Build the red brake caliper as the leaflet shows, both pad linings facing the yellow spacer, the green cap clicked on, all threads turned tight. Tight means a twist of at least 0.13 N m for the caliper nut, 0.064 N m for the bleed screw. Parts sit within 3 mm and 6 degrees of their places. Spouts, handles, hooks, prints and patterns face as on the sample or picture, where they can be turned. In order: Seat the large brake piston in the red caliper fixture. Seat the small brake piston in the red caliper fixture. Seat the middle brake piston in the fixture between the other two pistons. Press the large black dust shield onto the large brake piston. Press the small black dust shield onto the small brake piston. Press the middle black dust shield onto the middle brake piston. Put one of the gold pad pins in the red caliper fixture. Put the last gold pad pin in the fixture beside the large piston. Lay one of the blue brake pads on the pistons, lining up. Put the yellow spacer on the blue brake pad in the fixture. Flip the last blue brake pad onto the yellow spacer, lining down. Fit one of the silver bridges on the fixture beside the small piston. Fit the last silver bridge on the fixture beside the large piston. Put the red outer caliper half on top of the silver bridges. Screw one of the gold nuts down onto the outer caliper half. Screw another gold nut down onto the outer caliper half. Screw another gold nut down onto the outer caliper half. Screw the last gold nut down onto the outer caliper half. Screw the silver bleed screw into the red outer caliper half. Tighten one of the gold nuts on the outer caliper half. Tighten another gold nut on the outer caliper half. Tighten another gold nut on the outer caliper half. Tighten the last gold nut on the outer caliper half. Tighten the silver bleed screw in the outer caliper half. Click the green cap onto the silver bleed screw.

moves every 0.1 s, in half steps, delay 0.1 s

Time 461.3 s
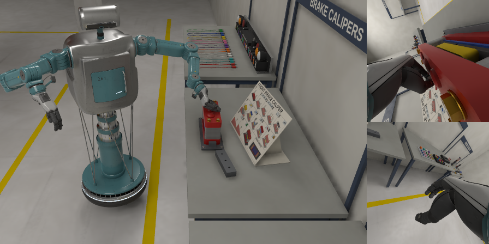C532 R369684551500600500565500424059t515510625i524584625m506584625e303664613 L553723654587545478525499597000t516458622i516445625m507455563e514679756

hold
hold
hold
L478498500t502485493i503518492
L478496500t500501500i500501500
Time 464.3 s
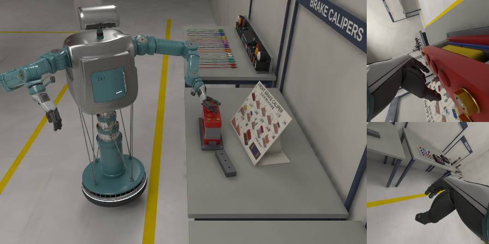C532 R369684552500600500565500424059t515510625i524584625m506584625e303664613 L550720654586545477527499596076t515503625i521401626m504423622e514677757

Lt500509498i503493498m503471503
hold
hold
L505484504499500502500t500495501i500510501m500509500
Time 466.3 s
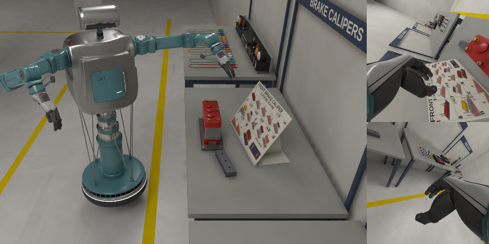C532 R369684552500600500565500424059t515510625i524584625m506584625e303664613 L568680671550586486482526595026t515474624i523433625m506433625e513664764

Lt500501500 B502502500
B505509500
B510519500
L506504502500500500500 B516530500
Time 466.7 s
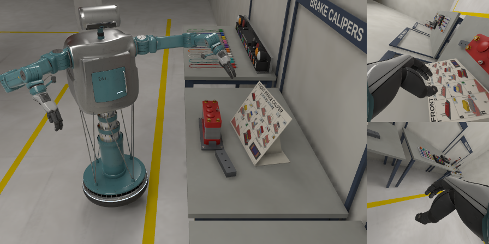C532 R372684552501600500565500424059t515510625i524584625m506584625e307664613 L571680671550585487482526595030t515476624i523431625m507431625e517664764

B521539500
B525546500
B528551500
B530555500
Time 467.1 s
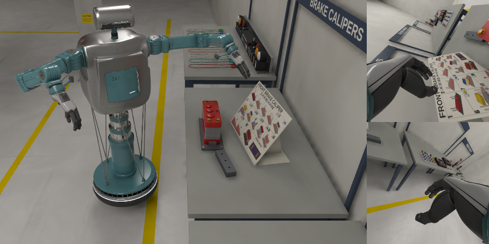C532 R395684552500600500565500424059t515510625i524584625m506584625e329664614 L594680672550585487482526595030t515476624i523431625m507431625e540664765

B530557499
B530557499
B529554500
B528550500
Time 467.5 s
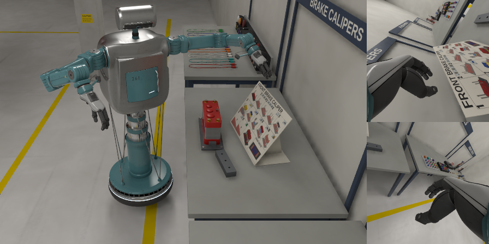C532 R423684554500600500565500424059t515510625i524584625m506584625e357664615 L623681673550585487482526595030t515476624i523431625m507431625e568664766

B525545500
B520538500
B515530500
B511520500
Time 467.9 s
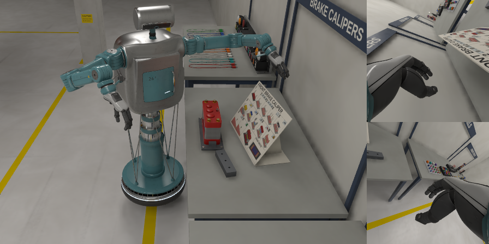C532 R443684554500600500565500424059t515510625i524584625m506584625e377664616 L643681673550586487482526595030t515476624i523431625m507431625e588664766

B506510500
hold
hold
hold
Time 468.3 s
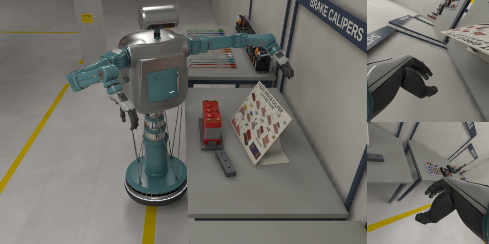C532 R446684554500600500565500424059t515510625i524584625m506584625e380664616 L645680673550585487482526595030t515476624i523431625m507431625e591664766

hold
hold
hold
L499502502
L506520507499498502500
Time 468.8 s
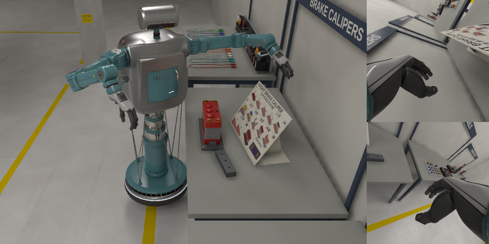C532 R446684554500600500565500424059t515510625i524584625m506584625e380664616 L645680673550585487482526595030t515476624i523431625m507431625e590664767

L513544511500496506500
L521568519497488514500
L528586523495482524500
L532596527497476531500
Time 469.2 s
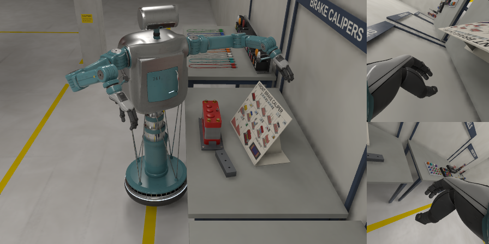C532 R446684554500600500565500424059t515510625i524584625m506584625e380664616 L647689676546588488477525594030t515476624i523431625m507431625e590665768

L534600530498472533500
L532602529499472532500
L532602527501472532500
L534604528503470533500
